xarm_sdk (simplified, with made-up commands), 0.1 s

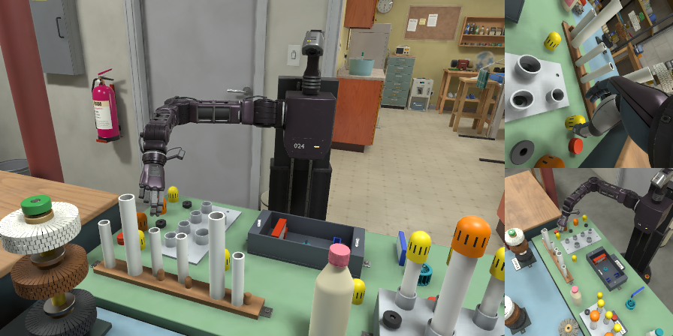R 486 -440 1001, 7 -18 -98, 93 37 0, 51, tips 13 7 104, 20 71 105, 6 71 105, -9 34 56, -18 33 50. Base. Camera 1281 -122 1451, -93 -6 -37, -8 100 3
arm.set_servo_cartesian([485.7, -440.1, 1000.5, 180.0, 11.3, 111.9])
arm.set_gripper_position(535)
arm.move_thumb(12.7, 7.5, 104.5)
arm.move_index(20.3, 70.5, 104.9)
arm.move_middle(5.6, 71.0, 104.9)
arm.move_ring(-8.6, 33.8, 55.6)
arm.move_little(-18.1, 32.9, 50.1)
base.move(0.0, 0.0, 0.0)

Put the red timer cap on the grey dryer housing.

arm.set_servo_cartesian([491.3, -490.5, 974.0, 179.8, 13.6, 104.3])
arm.set_gripper_position(533)
arm.move_thumb(12.8, 7.9, 104.5)
arm.move_index(20.3, 70.6, 104.8)
arm.move_middle(5.6, 71.1, 104.9)
arm.move_ring(-8.7, 33.8, 55.3)
arm.move_little(-17.9, 32.9, 50.2)
